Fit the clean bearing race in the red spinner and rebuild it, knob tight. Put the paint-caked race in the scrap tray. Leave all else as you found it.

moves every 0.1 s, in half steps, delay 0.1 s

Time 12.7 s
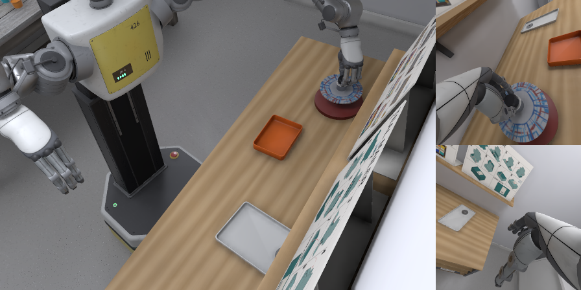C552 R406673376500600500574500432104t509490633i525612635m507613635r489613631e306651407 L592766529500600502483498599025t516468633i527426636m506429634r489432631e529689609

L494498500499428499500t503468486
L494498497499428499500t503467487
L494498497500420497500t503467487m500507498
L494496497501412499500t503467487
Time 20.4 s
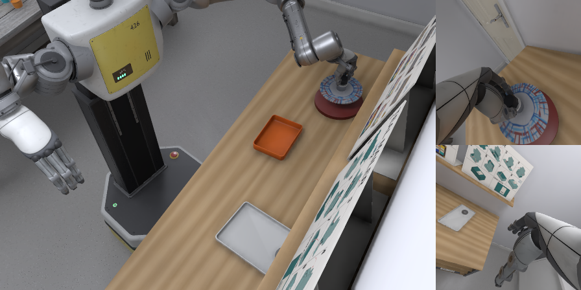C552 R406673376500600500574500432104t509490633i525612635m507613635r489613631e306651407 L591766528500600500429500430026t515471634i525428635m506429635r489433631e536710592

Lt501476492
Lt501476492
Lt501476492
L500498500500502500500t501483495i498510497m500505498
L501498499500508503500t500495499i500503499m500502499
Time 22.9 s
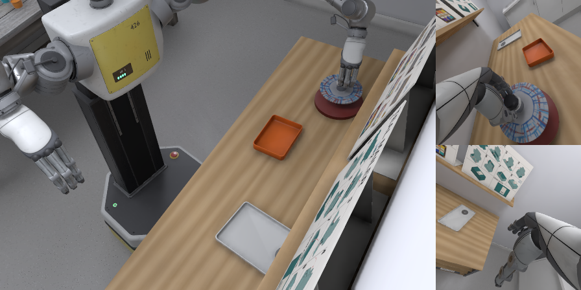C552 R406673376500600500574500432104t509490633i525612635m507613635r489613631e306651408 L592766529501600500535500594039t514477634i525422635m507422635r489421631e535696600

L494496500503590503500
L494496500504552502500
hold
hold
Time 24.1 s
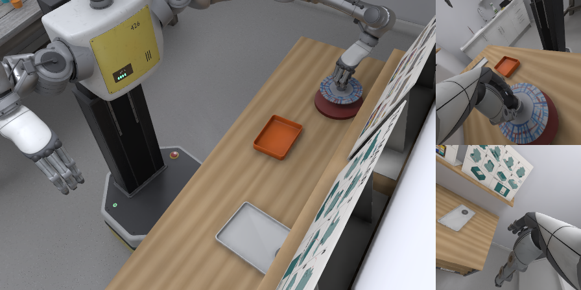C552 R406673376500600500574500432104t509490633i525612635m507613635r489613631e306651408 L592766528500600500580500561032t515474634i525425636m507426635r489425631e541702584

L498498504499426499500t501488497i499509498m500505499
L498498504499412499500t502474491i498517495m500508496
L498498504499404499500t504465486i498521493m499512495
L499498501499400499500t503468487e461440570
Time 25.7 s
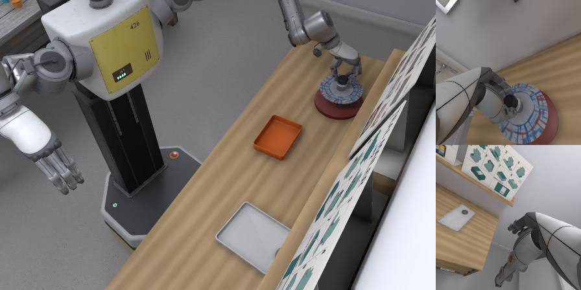C552 R406673376500600500574500432104t509490633i525612635m507613635r489613631e306650407 L591766528499600500401500512027t515470634i525427635m507427636r489432631e528695611

L500496500501402501500t501476492i498514496
L500496500500402500500t501476492
L500496500503422500500t501476492m500508497
L500496500503460500500t501476492
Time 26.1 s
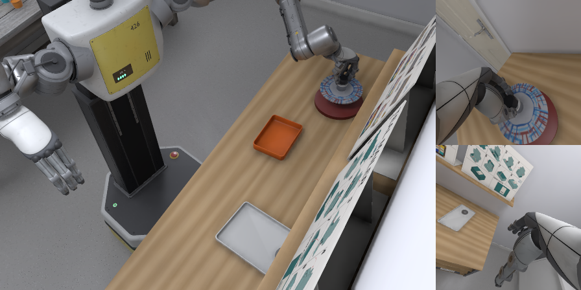C552 R406673376500600500574500432104t509490633i525612635m507613635r489613631e307651407 L591766528500600499417499444027t515471634i525428635m506427636r489432631e535708597

Lt501477492
L499496501t501477492
L499496501501500501500t501476492
Lt500482495i499510497m500506498
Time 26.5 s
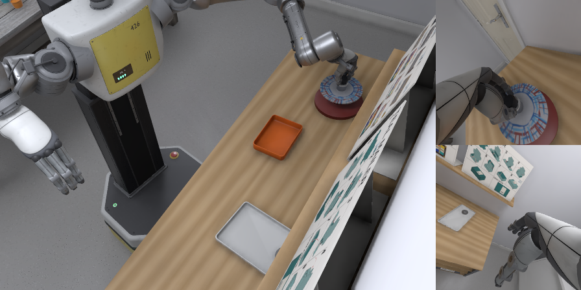C552 R406673376500600500574500432104t509490633i525612635m507613635r489613631e306651408 L591766528500600500429500430027t515471634i525428635m506427636r489432631e536711592

Lt500483495
Lt500483495
Lt500486496i499508498m500505498
L499498501500506500500t500495499i499503499m500502499
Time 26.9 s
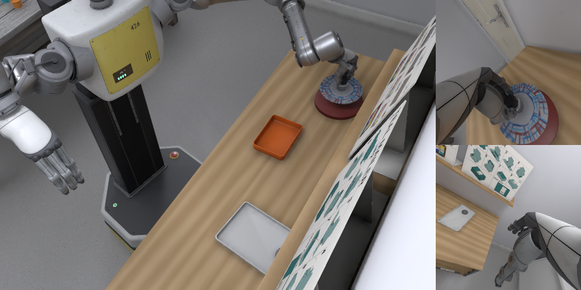C552 R406673376500600500574500432104t509490633i525612635m507613635r489613631e306651407 L591766528499600500429500430027t515471634i526428635m506427636r489432631e536711591

L499498501500518500500t500501500i500499500m500499500
L499498501499544499500r500499500e491472534
L499498501499570499500i500499500m500499500r500498500
L497498506499586501500t500500499m500499500
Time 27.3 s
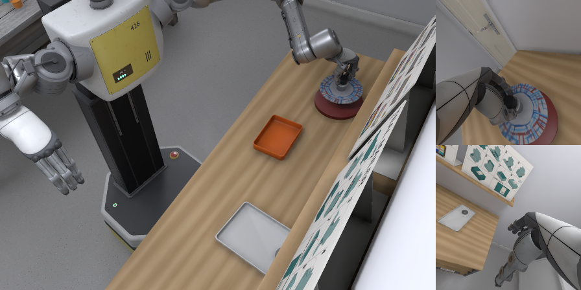C552 R406673376500600500574500432104t509490633i525612635m507613635r489613631e306651407 L592766528500600501415500447031t515473634i526427635m506426636r489432631e535708595

L497498506499596501500t500502500i500497500m500497500r500497500
L498498504499600501500t499505500i500496500m500496500r500494500
L497498503497600500500i500496500r500491500
L497498503497598500500t500502501i500498500e473438539
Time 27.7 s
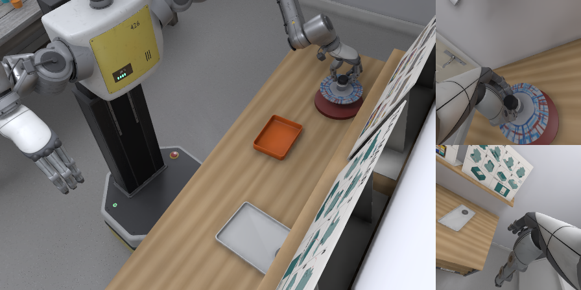C552 R406673376500600500574500432104t509490633i525612635m507613635r489613631e306651408 L591766528499600501400499505035t514475634i525424635m506423636r489428631e529697609

L497498503497598500500
L500498503497588500500t500499500i499500500e496450501
L501496504497576500500
L501496504497568500500
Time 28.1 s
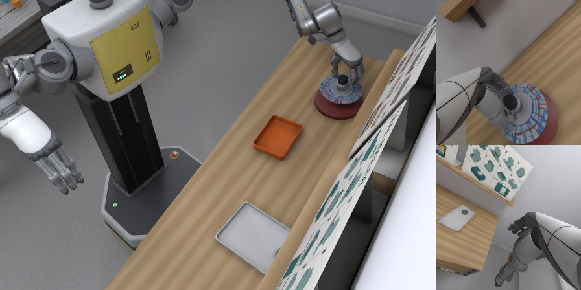C552 R406673376500600500574500432104t509490633i525612635m507613635r489613631e307652407 L591766529500600501431499572039t514477634i525422635m506421636r489421631e525685614

L500498503499568501500
L500498500500568500500
L499498499500572500500e522548477
Re501496499 L499496499500582500500
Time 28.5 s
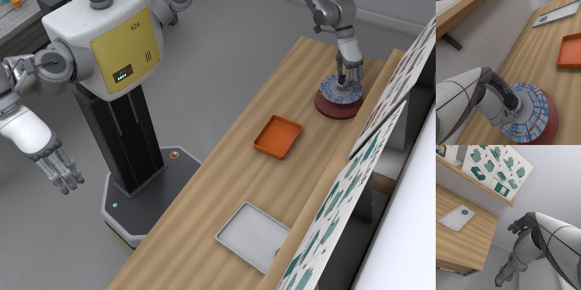C552 R406673376500600500574500432104t509490633i525612635m507613635r489613631e307652407 L592766529501600501474499596039t514477634i524422635m506421636r489421631e528683611

L497500503500592503500
L497498500500598503500
L499498499501600501500e545554405
Re503502494 L499500499503602500500
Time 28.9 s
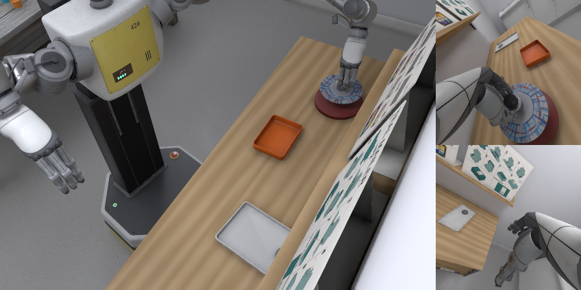C552 R406673376500600500574500432104t509490633i525612635m507613635r489613631e306651407 L592766529501600499540500592039t514477634i524422635m506421636r489421631e534697601

L497498500503596500500
L496498501503560503500
hold
hold
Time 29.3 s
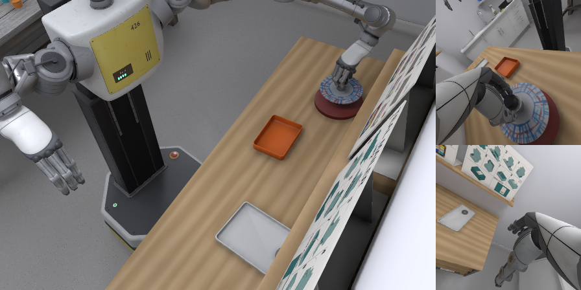C552 R406673376500600500574500432104t509490633i525612635m507613635r489613631e306651408 L592766528500600498581501559039t514477634i524422635m506421636r489421631e541703583

hold
L499498501501500499500
Lm500501500r500501500
Lt500497500i500504500m500505499r500504500
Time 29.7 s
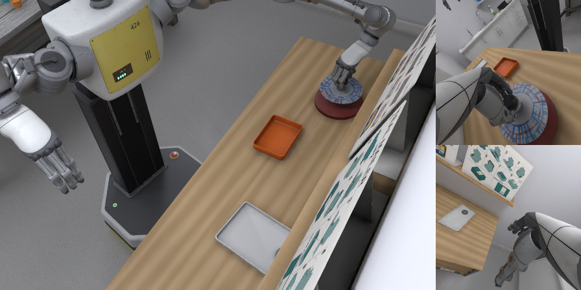C552 R406673376500600500574500432104t509490633i525612635m507613635r489613631e306650408 L592766528500600499581500558039t514477634i524422635m506421636r489421631e541703582

L499498501500496500500t501493500i500507500m500506499r500505500
L497498503500488500500t501491501i500505500m500506500r500505500
L497498503500480500500t501496500i501500500m500504500r500505500
L497498503500460500500t500494498i500505498m500502499r500505500e489486538
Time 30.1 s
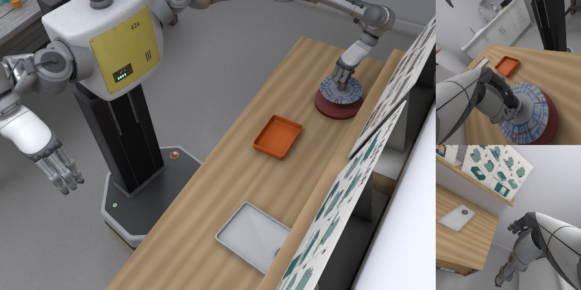C552 R406673376500600500574500432104t509490633i525612635m507613635r489613631e306650408 L592766528500600500579500561031t515472634i525425636m506426635r489426631e541703584

L497500503500434500500t501481493i499513496m500506497
L498498504500416500500t503469488i498520494m500509496
L498496504499406499500t503467487i497520494m500511496
L497496503499402499500t503468488i497521494r500501500e461444581
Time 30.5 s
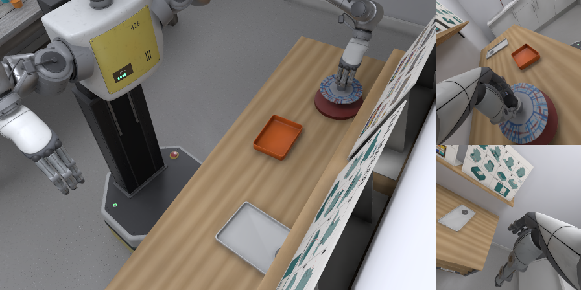C552 R406673376500600500574500432104t509490633i525612635m507613635r489613631e306650408 L592766529500600501539499592027t515469633i526427635m507426635r489431631e536699596

L497496503499400499500t503468488m499512496
L499498501499408499500t503468487
L499498501499422499500t503469488
L499498501499430499500t503471489i497519494m500511497
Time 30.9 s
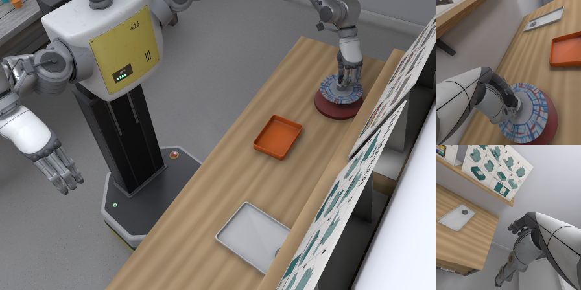C552 R406673376500600500574500432104t509490633i525612635m507613635r489613631e307651407 L592766529500600501472499596027t515469633i525427635m506426635r489432631e529687610

L499498501499432499500t502472489
L497498500499430499500t502472490m500510497
L497498500499426499500t502473490i498518494
L499498499499416499500t502474491i498517495e503546503
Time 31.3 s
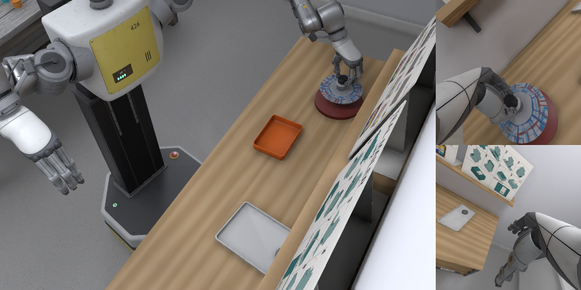C552 R406673376500600500574500432104t509490633i525612635m507613635r489613631e307651407 L591766529499600501429499570027t515470634i525427635m506427635r489432631e525684614

L500498500500406500500t502475491
L500498500501402499500t502475491
L500498500501402499500t502475491
L500498500501400499500t502475491i498516495m500509496e537562435
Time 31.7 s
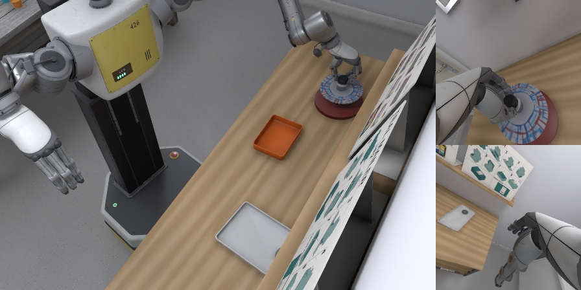C552 R406673376500600500574500432104t509490633i525612635m507613635r489613631e306650408 L591766528499600500402499520027t515470634i525427635m506427635r489432631e527694612

L500498500501400501500t502474492m500508497
L500496500501402501500t502474492i498515496
L500496500503410500500t502474491
L499496499503444500500t502473491
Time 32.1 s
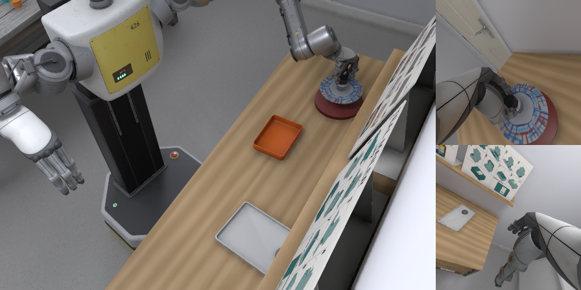C552 R406673376500600500574500432104t509490633i525612635m507613635r489613631e306651407 L591766528500600499413499450027t515471634i525428635m506428635r489432631e534706598

L497496500501478501500t502474491
L499498501501496501500t502475491
Lt501475491
Lt501481494i499511497m500506498
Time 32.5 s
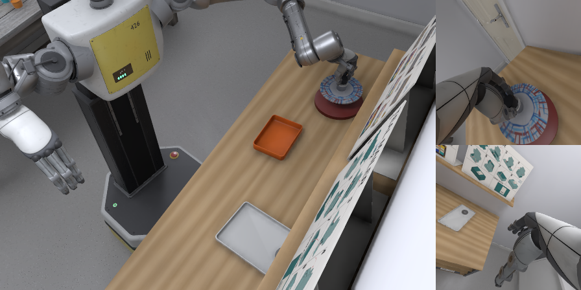C552 R406673376500600500574500432104t509490633i525612635m507613635r489613631e306651408 L591766528500600500429500430027t515471634i525428635m506427635r489432631e536711592

L500498500500508500500t500494498i500504499m500502499
L499498501500520500500t500501500i500499500m500499500
L499498501500546500500r500499500
L499498501499572501500i500499500m500499500r500498500
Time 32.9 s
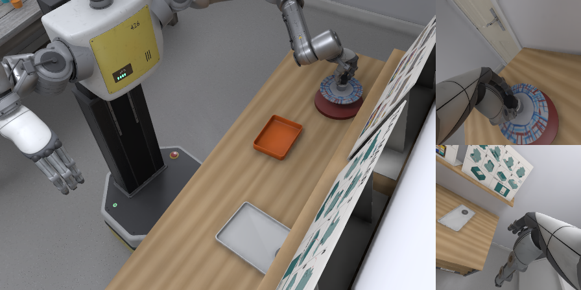C552 R406673376500600500574500432104t509490633i525612635m507613635r489613631e306651407 L591766528500600500422500438030t515473634i525426636m506426635r489432631e536710593

L498498504499590501500t500500499i500499500m500499500e473446570
L497498506499596501500t500502500i500497500m500497500r500496500
L497498506497600500500t499505500i500496500m500495500r500493500
L497498503497600500500r500492500
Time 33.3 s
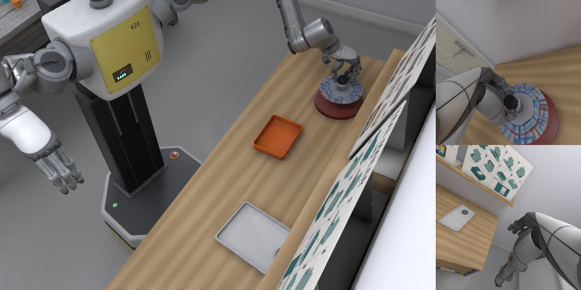C552 R406673376500600500574500432104t509490633i525612635m507613635r489613631e306651408 L591766528499600501401499488033t515474633i525425636m506425635r489429631e531700606

L497498503497600500500t500502500m500499500
L500496503497598500500
L500496503497586500500e497448500
L500496503497574500500
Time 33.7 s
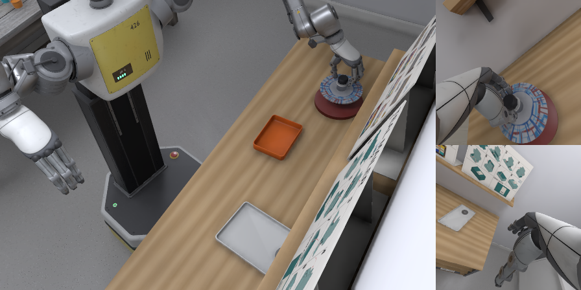C552 R406673376500600500574500432104t509490633i525612635m507613635r489613631e306651407 L591766529500600501423499563039t514477634i525422636m506422635r489421632e525688615

L501496504499570501500
L503496503500568500500
L499496499500568500500
L499496499499572501500e521546475
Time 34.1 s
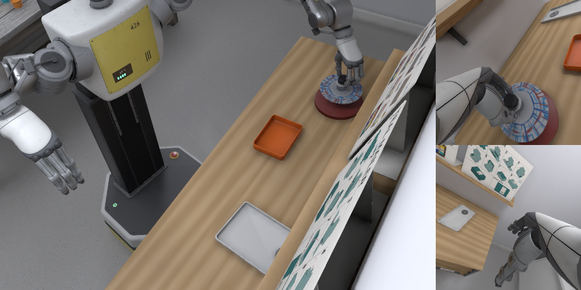C552 R406673376500600500574500432104t509490633i525612635m507613635r489613631e307651407 L592766529500600501458499591039t514477634i525422636m506422635r489421632e527683612

L499496499499582501500
L497498500499594501500
L497498500500598503500
L499500499501600501500
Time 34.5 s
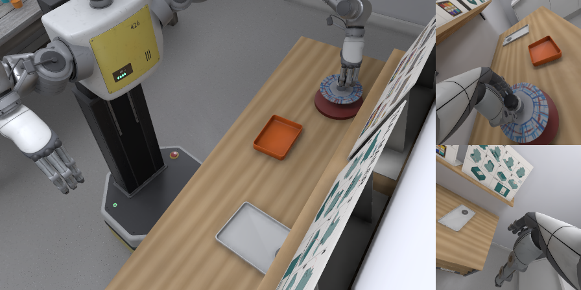C552 R406673376500600500574500432104t509490633i525612635m507613635r489613631e306650407 L592765529501600500524500597039t514477634i525422636m506422635r489421632e532693605

L499498499501602501500
L497498500501592501500
L497496500504556502500
hold
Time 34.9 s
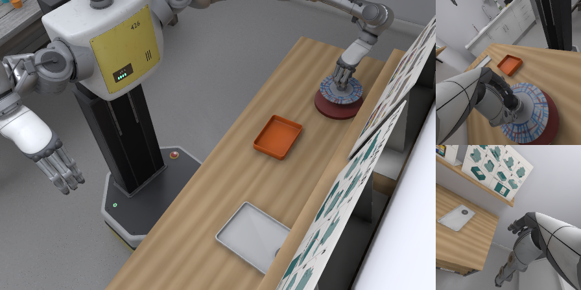C552 R406673376500600500574500432104t509490633i525612635m507613635r489613631e306650408 L592766528501600498579501561039t514477634i525422636m506422635r489421632e540703586

hold
hold
hold
L497500500500498500500i500501500r500501500
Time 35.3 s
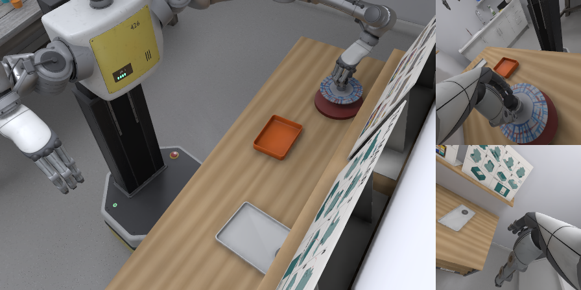C552 R406673376500600500574500432104t509490633i525612635m507613635r489613631e306650408 L592765529500600500581500558039t514477634i525422636m506422635r489421632e541703582

L497500500500494500500t501496501i500505500m500504500r500505500
L497498503500486500500t501493501i500506500m500507500e498494510
L497498503500474500500t501491501i500506500m500505500r500505500
L497498503500448500500t501495500i500501500m500501500r500505500
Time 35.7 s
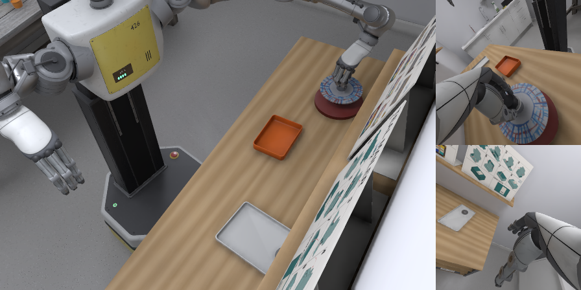C552 R406673376500600500574500432104t509490633i525612635m507613635r489613631e306650408 L592765528500600500577500564031t515473634i525425636m506426636r489426631e540703584

L497498503500426500500t500494498i499505499m500502499r500506500
L498498504499412499500t502481494i498512497m500507498e466464584
Re504506493 L498498504499404499500t503470489i498519494m500511496
L497498503499400499500t503469488i498521493m500512496
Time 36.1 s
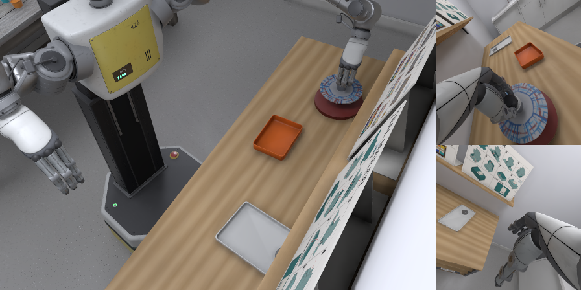C552 R406673376500600500574500432104t509490633i525612635m507613635r489613631e306650408 L592766529500600501533499595028t515470634i525426636m506426635r489432632e535698598

L499498501499402499500t503470488i497521493r500501500
L499496501499414499500t503470489
L499496501497426497500t503471489
L499498501499430499500t503472489i497519494
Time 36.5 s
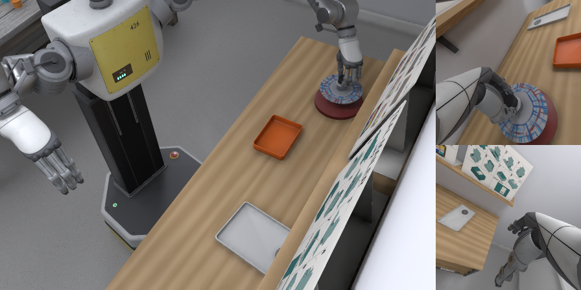C552 R406673376500600500574500432104t509490633i525612635m507613635r489613631e307651407 L591766529499600502467498594027t515469634i526427635m507426635r489433631e528687611

L499498501499430499500t502473490i497518495
L500496500499430499500t502474491m500510497
L499496499499424499500t502475491i498517495
L499498499500412497500t502475492
